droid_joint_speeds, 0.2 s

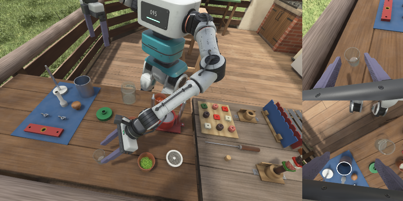R joints 117 33 -93 100 -66 97 -112, 422 -126 333, 0 0 -100, 0 100 0, 128. L joints 82 43 -108 60 123 -24 146, 715 293 85, 61 -36 -70, -51 -86 -1, 66. Torso joints 381. Base. Camera 764 568 670, -51 -44 -74, -70 71 6

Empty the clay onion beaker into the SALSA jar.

[0.00, -0.01, 0.00, -0.01, 0.00, 0.01, 0.00, 0.00, 0.19, 0.52, 0.08, 0.53, 0.29, -0.36, -0.67, 0.21, -0.003, 0.000, 0.000, 0.00]
